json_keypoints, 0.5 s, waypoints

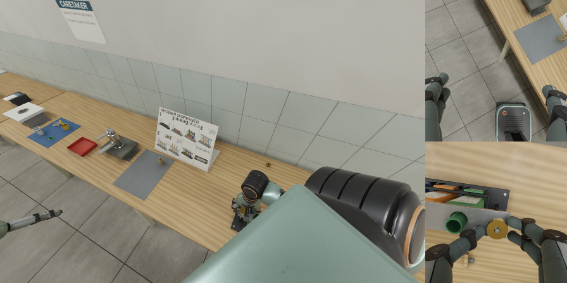R 240 -301 974, 0 0 -100, 76 66 0, 30, tips 0 -24 145, 12 23 147, -12 23 147. L 501 301 1207, 42 -6 -91, -2 -100 5, 126, tips 0 75 145, 12 -74 147, -12 -74 147. Base. Head -35 47. Camera 117 -46 1677, 55 -39 -73, -58 -82 0
{"right": {"points": [239.4, -300.4, 1093.7, 220.8, -317.1, 973.6, 258.7, -284.2, 973.7], "thumb": [0.0, -24.1, 145.4], "index": [11.5, 23.1, 146.5], "middle": [-11.5, 23.3, 146.6]}, "left": {"points": [450.5, 308.0, 1315.3, 499.6, 228.4, 1210.5, 501.9, 374.3, 1202.6], "thumb": [0.0, 75.1, 145.4], "index": [11.5, -74.1, 146.5], "middle": [-11.5, -74.1, 146.5]}, "base": [0.0, 0.0, 0.000], "head": [-0.616, 0.822]}

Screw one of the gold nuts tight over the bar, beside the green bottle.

{"right": {"points": [239.7, -300.9, 1093.2, 229.0, -310.5, 973.2, 250.8, -291.9, 973.2], "thumb": [0.0, -17.8, 145.0], "index": [11.5, 18.1, 146.5], "middle": [-11.5, 16.5, 146.2]}, "left": {"points": [450.4, 308.2, 1315.2, 499.6, 228.7, 1210.4, 501.9, 374.6, 1202.6]}, "base": [0.1, 0.0, 0.000]}
